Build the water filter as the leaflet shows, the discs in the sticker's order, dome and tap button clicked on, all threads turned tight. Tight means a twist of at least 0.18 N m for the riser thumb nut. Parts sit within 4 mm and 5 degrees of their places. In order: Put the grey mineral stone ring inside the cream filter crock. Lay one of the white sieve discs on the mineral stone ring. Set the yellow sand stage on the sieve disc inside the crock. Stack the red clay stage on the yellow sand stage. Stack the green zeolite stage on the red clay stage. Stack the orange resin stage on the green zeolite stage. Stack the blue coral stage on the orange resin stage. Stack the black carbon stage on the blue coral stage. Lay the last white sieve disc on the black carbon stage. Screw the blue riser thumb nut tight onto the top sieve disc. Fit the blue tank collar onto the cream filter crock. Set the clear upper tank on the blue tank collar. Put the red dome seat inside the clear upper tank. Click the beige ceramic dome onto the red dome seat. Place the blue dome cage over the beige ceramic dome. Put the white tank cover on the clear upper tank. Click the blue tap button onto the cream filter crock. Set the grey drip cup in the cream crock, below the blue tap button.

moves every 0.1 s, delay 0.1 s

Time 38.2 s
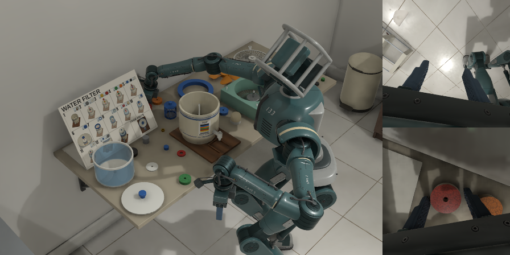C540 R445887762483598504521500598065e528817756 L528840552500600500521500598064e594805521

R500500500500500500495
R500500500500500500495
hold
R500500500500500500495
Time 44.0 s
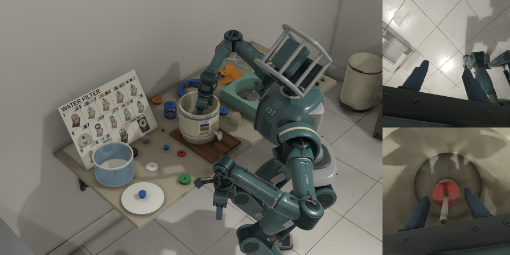C540 R510859712483598504521500598064e550799778 L528840552500600500521500598064e594805521

R500455500
R499453498
R499457494500500499500e496480493
R496466480500500498500
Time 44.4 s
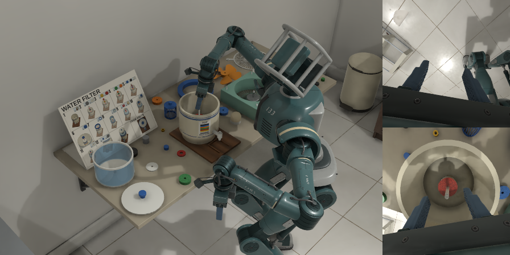C540 R510838711483599503521500598064e551791777 L528840552500600500521500598064e594806521

R493475464500500497500
R491488454500500497500
R491500450499500497500
R491510450e468492459
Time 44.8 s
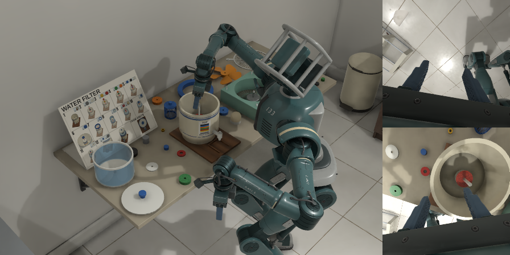C540 R507831692488599503521500598064e536784762 L528840552500600500521500598064e594806521

R491516451499499498500e471496458
R492522452499499497500e473503459
R492526454499500497500e476507459
R493530457499500498500
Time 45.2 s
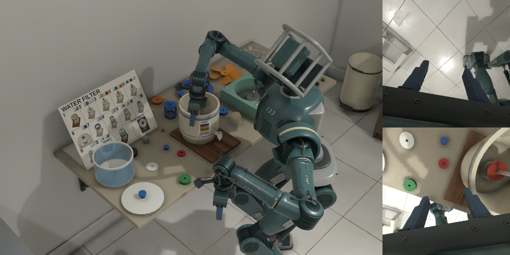C540 R503840671492600502521499598064e524784743 L528840552500600500521500598064e594805521

R493532459499500498500
R493534461499500498500
R493536462499500498500
R492538464499500498500
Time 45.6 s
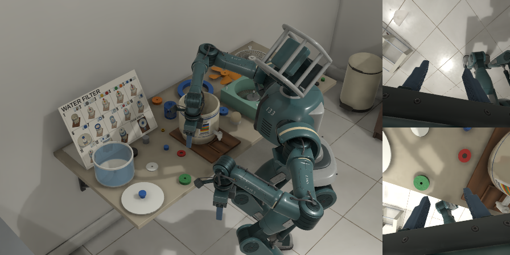C540 R500855654495600502521499598064e517792726 L528840552500600500521500598064e594806521

R492539465499500498500
R492539468499500498500
R492536472498500498500
R493528479
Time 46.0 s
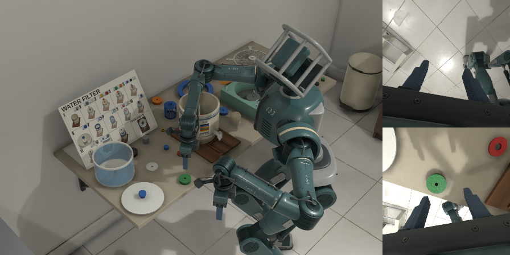C540 R497869641499600501521499598064e515800714 L528840552500600500521500598064e594806521

R495519486499500499500
R497509493
hold
hold
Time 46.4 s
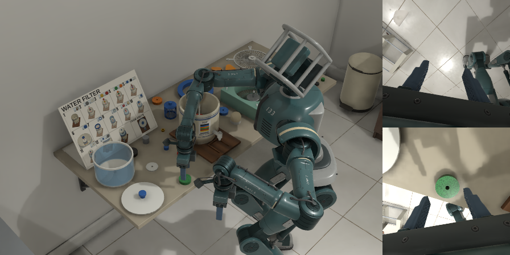C540 R495876636500600500521500598064e515806707 L528840552500600500521500598064e594806521

hold
R499509502
R498518503
R499521503
R500519501
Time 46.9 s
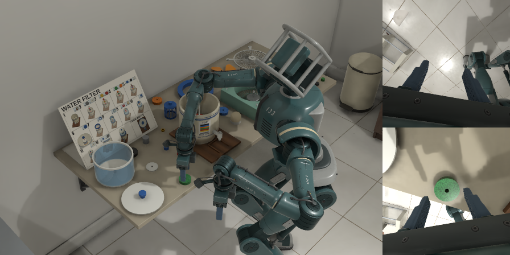C540 R495880636500600500521500598064e515808707 L528840552500600500521500598064e594806521

R500516500
R500513500
R500507500
hold
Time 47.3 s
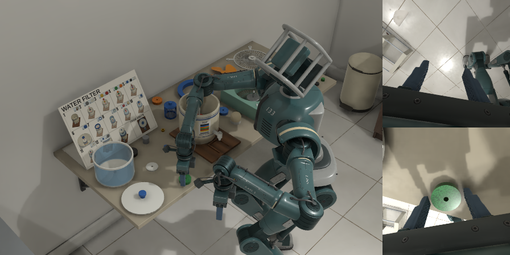C540 R495888637500600500521500598064e515813706 L528840552500600500521500598064e594806521

hold
R500500500500500500495
hold
hold
R500500500500500500495
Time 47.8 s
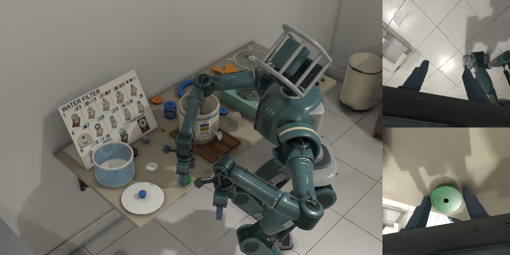C540 R495888637500600500521500598059e515813706 L528840552500600500521500598064e594806521

hold
R500500500500500500495
hold
hold
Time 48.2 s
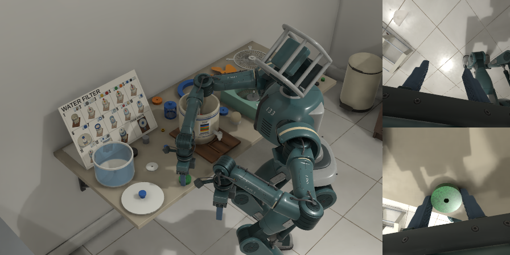C540 R495888637500600500521500598053e515813706 L528840552500600500521500598064e594806521

hold
R500500500500500500495
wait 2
R500488501
R500474503
R502462510
R504457518e500470522
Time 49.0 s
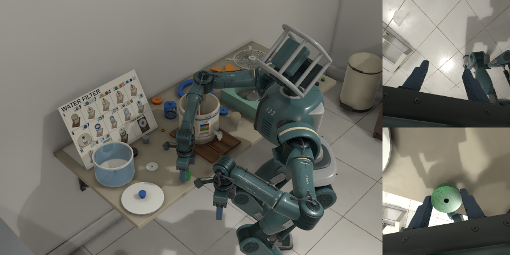C540 R495878639500600500521500598053e514807710 L528840552500600500521500598064e594806521

R506455525e501470526
R507456530
R507458533
R507460536
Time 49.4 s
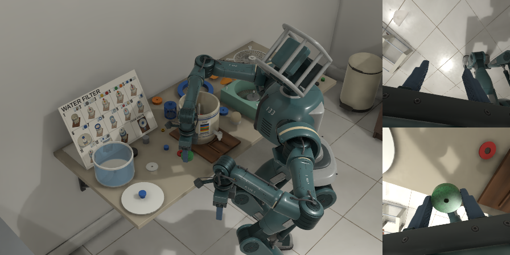C540 R498859651500600499521501598053e516795724 L528840552500600500521500598064e594805521

R507462538
R507464540501500500500
R508467542
R508470544
